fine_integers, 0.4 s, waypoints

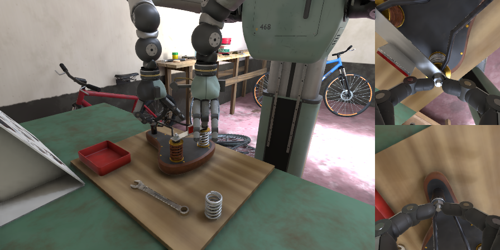R 456 -270 87, 0 -1 -100, -94 33 -1, 7, tips 0 -12 129, 23 99 132, 0 13 130, -23 99 132. L 415 -90 116, -1 0 -100, -78 -62 1, 8, tips 0 15 128, 23 -96 134, 0 -11 130, -23 -95 135. Base. Camera 891 248 368, -70 -59 -40, -65 76 0
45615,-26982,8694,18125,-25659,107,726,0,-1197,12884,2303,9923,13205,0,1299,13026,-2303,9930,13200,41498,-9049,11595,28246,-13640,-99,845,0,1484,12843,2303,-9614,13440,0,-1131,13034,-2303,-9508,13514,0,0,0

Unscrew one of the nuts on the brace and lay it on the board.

45615,-26980,8591,23298,-21099,62,0,0,-702,12586,2303,9185,13687,0,496,12623,-2303,9185,13691,41485,-9076,11613,28973,-12016,-121,0,0,1160,12685,2303,-9560,13458,0,-648,12822,-2303,-9589,13469,4,5,3
